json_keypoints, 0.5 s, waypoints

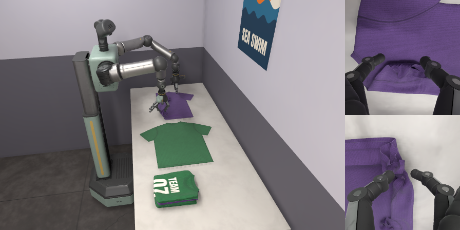R 445 -22 868, -1 1 -100, -100 0 1, 26, tips 0 -23 145, 23 102 129, 0 21 147, -23 100 131. L 609 285 885, 0 0 -100, 0 -100 0, 57, tips 0 38 145, 23 -102 129, 0 -37 147, -23 -103 129. Base. Camera 278 -1762 1939, 12 83 -54, 99 -15 -1
{"right": {"points": [446.3, -22.8, 988.0, 468.5, -21.5, 867.9, 422.4, -21.5, 868.2], "thumb": [0.0, -22.7, 145.4], "index": [23.0, 102.4, 129.1], "middle": [0.0, 21.1, 146.7], "ring": [-23.0, 100.2, 131.3]}, "left": {"points": [608.5, 284.9, 1005.1, 608.7, 246.2, 885.1, 608.5, 323.5, 885.1], "thumb": [0.0, 38.4, 144.8], "index": [23.0, -102.4, 129.0], "middle": [0.0, -36.7, 146.8], "ring": [-23.0, -102.7, 129.2]}, "base": [0.0, 0.0, 0.000]}

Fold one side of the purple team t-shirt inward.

{"right": {"points": [444.1, -22.1, 948.9, 467.0, -21.3, 828.9, 421.2, -21.3, 828.9], "thumb": [0.0, -22.6, 145.4], "index": [23.0, 102.5, 129.7], "middle": [0.0, 21.0, 146.9], "ring": [-23.0, 103.5, 128.1]}, "left": {"points": [608.3, 284.9, 1004.7, 608.5, 246.0, 884.7, 608.3, 323.9, 884.7], "thumb": [0.0, 38.8, 144.9], "index": [23.0, -102.5, 128.9], "middle": [0.0, -37.0, 146.8], "ring": [-23.0, -102.0, 129.8]}}
